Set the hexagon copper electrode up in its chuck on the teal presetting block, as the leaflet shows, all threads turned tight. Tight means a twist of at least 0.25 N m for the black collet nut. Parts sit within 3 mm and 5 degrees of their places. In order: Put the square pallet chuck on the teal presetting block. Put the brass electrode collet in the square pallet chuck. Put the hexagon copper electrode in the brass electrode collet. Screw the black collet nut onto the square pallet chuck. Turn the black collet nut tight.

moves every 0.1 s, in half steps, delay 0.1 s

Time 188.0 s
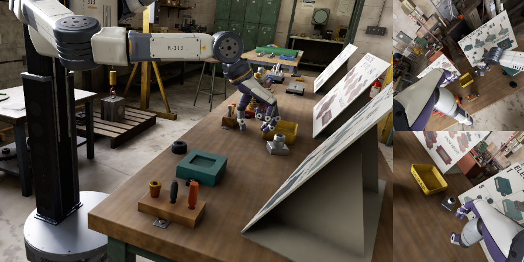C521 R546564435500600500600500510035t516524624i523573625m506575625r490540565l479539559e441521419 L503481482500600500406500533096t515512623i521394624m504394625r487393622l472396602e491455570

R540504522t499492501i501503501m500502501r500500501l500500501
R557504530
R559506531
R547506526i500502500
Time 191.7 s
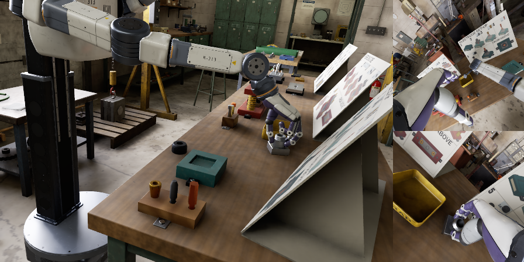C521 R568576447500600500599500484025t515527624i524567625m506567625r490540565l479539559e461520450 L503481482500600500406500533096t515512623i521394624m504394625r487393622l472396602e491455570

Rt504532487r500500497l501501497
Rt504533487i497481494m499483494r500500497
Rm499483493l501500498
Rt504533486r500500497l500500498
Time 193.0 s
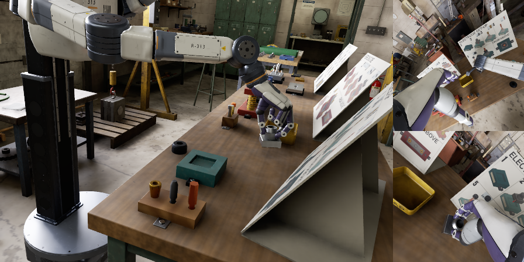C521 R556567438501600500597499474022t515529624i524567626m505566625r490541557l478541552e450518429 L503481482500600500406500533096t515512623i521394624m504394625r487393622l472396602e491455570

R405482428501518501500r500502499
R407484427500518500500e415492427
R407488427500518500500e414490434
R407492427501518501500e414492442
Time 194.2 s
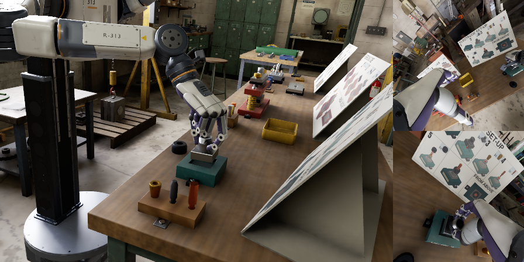C521 R513566405500600500585500447022t515529624i524566626m505566625r490543556l478542551e411517401 L503481482500600500406500533096t515512623i521394624m504394625r487393622l472396602e491455570

R499496501
hold
R500500500501500504500
R501502501504500510500
R503504503503500508500
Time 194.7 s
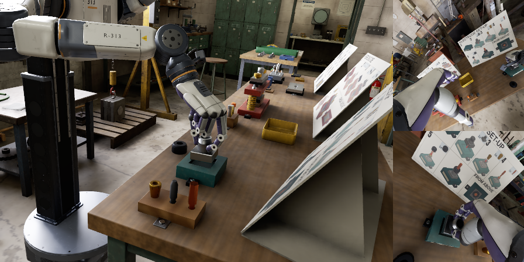C521 R513566405499600500585501447022t515529624i524566626m505566625r490543556l478542551e411517401 L503481482500600500406500533096t515512623i521394624m504394625r487393622l472396602e491455570

R503504503t503532487i497481493
R499506501
R499506501
R499508501
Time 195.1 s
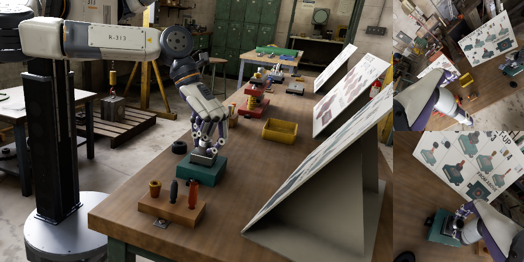C521 R514568406495600502585505447022t514529624i525566625m505566625r490543556l478542551e413517402 L504481482500600500406500533096t515512623i521394624m504394625r487393622l472396602e491455570

R500508500
R499508501
R499508501
R500510500
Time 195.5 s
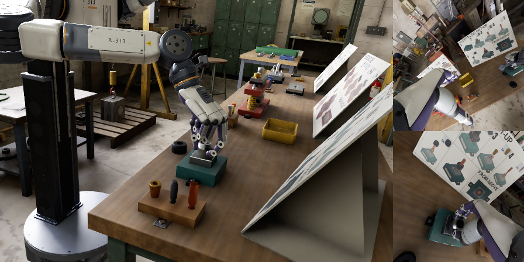C521 R514569406495600502585505447022t514529624i525566625m505566625r490543556l478542551e413518402 L503481482500600500406500533096t515512623i521394624m504394625r487393622l472396602e491455570

R501510501
hold
R499496501
hold
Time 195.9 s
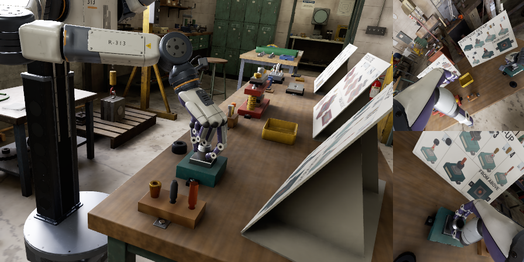C521 R514570406495600502585505447022t514529624i525566625m505566625r490543556l478542551e413518402 L503481482500600500406500533096t515512623i521394624m504394625r487393622l472396602e491455570

hold
hold
hold
hold
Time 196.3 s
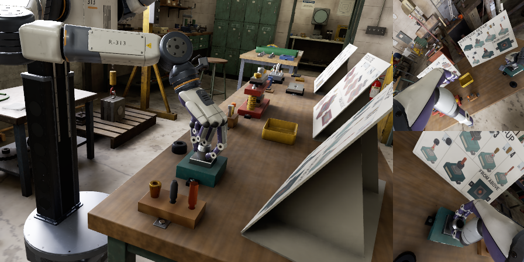C521 R514570406495600502585505447022t514529624i525566625m505566625r490543556l478542551e413518402 L503481482500600500406500533096t515512623i521394624m504394625r487393622l472396602e491455570

R500500500500500500500t502517495i498490497m501492497
Rt500501500i500500501m500499500
Rt500498500i500502500m500502500
R499500501t500496500i500504500m499504500
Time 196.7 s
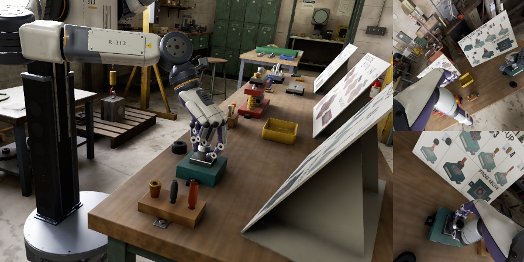C521 R514570406495600502585505447025t514527624i525568626m505567626r490543556l478542551e413518402 L503481482500600500406500533096t515512623i521394624m504394625r487393622l472396602e491455570

Rt500494500i500505499m500505500r500499502l500499501
Rt501494500i499505500m501505500r500496504l501497503
Rt501497500i499501500m501502500r500499505l501498505
Rt501500500m501500500r500497505
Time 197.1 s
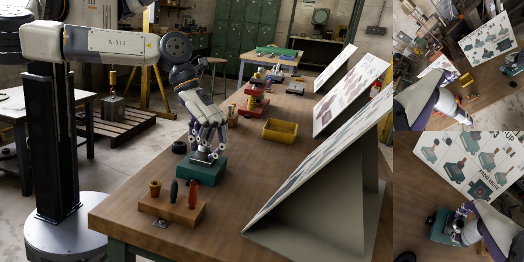C521 R513570406495600502585505447036t514522624i524573625m506572625r490541558l478540553e413518402 L503481482500600500406500533096t515512623i521394624m504394625r487393622l472396602e491455570

R500488500t501504500m500498500r500500507l500500506
R500468500t501510499i499496499m500495499r500499503l500500503
R496452490500488500500t500503500i500497500m500498500r500500503l500500503
R483452472500468500500t500498500i500499500
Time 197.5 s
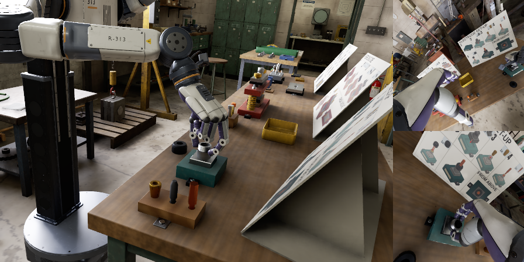C521 R514567406495600502585505448028t516527624i523570625m506569625r490540565l478539559e413517402 L503481482500600500406500533096t515512623i521394624m504394625r487393622l472396602e491455570

R468462450501446499500m500502500
R458476431500430497500i500501500m500501500
R452488423501422496500
R452496420501420496500
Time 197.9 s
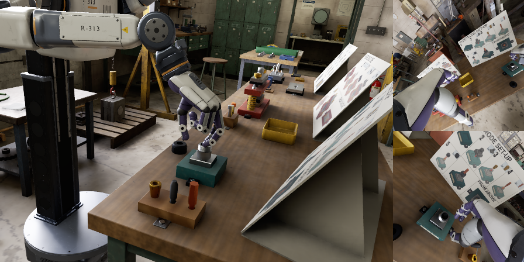C521 R507560396495600500598505482032t515523624i524570625m506570625r490540566l478539559e405514398 L503481482500600500406500533096t515512623i521394624m504394625r487393622l472396602e491455570

R453500419501420496500
R453504419501418496500
R455508423501420496500
R456512427503424497500
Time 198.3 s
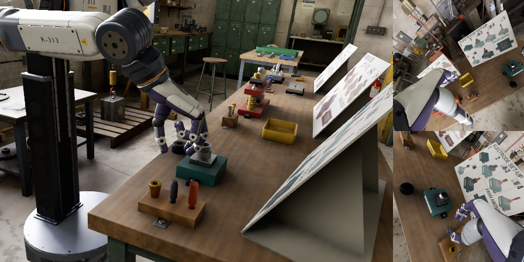C521 R498560381498600499594502534032t515523624i524570625m506570625r490540566l478539559e400515398 L503481482500600500406500533096t515512623i521394624m504394625r487393622l472396602e491455570

R465516441501434499500
R474518458501448499500
R485518478500466500500
R493510490
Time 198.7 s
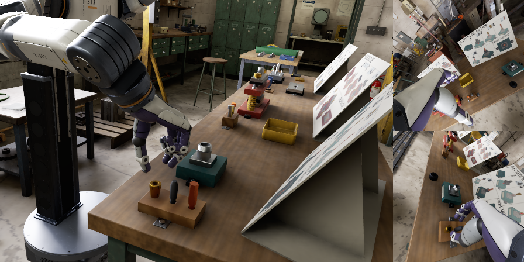C521 R491563370500600501573499568032t515523624i524570625m506570625r490540566l478539559e412515401 L503481482500600500406500533096t515512623i521394624m504394625r487393622l472396602e491455570

R497502497499494501500
R499500499
hold
hold
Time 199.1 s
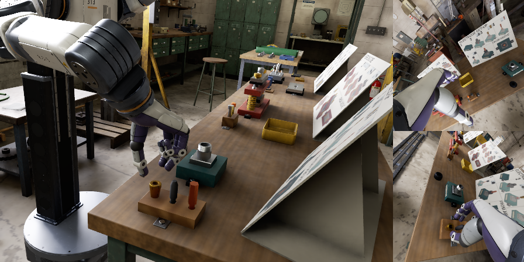C521 R491564370500600500570500571032t515523624i524570625m506570625r490540566l478539559e416515402 L503481482500600500406500533096t515512623i521394624m504394625r487393622l472396602e491455570

R501520501
R501540501
R500544500
R500530500
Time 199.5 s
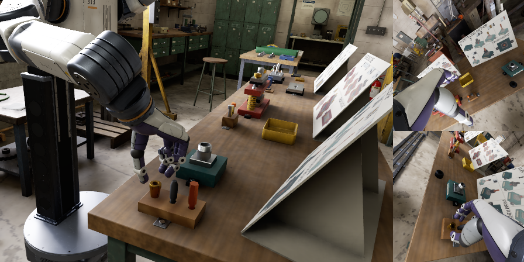C521 R491569370500600500570500572032t515523624i524570625m506570625r490540566l478539559e417516403 L503481482500600500406500533096t515512623i521394624m504394625r487393622l472396602e491455570

R500518500
R500514500
R500508500
hold
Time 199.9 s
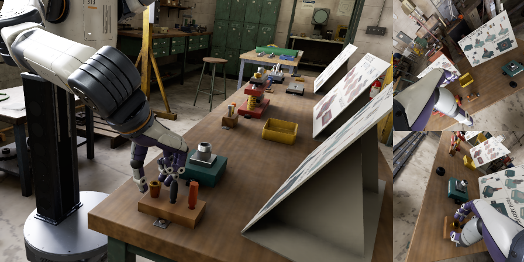C521 R491572370500600500570500571032t515523624i524570625m506570625r490540566l478539559e418518404 L503481482500600500406500533096t515512623i521394624m504394625r487393622l472396602e491455570

hold
Rt500505500i500494500m500494500
Rt500502500i500498500m500499500
Rt500506499i500497499m500497499r500501499l501500499
Rt500504500i500495500m500495500r500500501l501500500
